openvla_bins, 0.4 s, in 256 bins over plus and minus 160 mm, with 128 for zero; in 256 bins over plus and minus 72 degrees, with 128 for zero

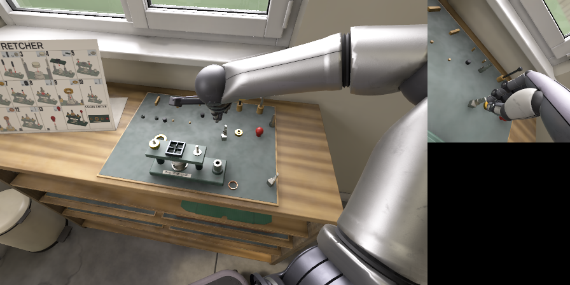R 9 -69 557, 0 62 78, 21 -77 61, 0, tips 13 36 104, 20 44 105, 5 44 105, -8 34 55. Base. Head -20 51. Camera 1349, 0 -63 -78

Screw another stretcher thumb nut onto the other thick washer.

141 128 146 128 122 121 84 128 108 130 129 144 129 128 143 129 128 128 129 128 128 128 128 128
